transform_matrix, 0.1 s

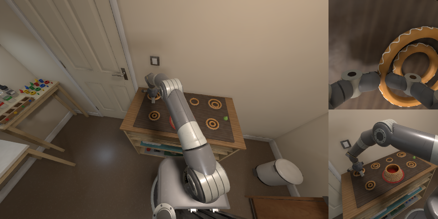R 777 260 50, 15 0 -99, 99 1 15, 6, tips 0 -16 157, 30 112 167, 0 13 161, -30 107 170. Base. Camera 15 157 871, 61 0 -79, 0 -100 0
matrix: -0.009 0.989 0.149 0.777 1.000 0.010 -0.002 0.260 -0.004 0.149 -0.989 0.050; gripper: 0.006; thumb: 0.000 -0.016 0.157; index: 0.030 0.112 0.167; middle: 0.000 0.013 0.161; ring: -0.030 0.107 0.170
base: 0.000 0.000 0.000

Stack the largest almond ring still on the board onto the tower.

matrix: -0.009 0.985 0.175 0.758 1.000 0.008 0.006 0.243 0.005 0.175 -0.985 0.063; gripper: 0.000; thumb: 0.000 -0.009 0.154; index: 0.030 0.111 0.167; middle: 0.000 0.001 0.154; ring: -0.030 0.102 0.173
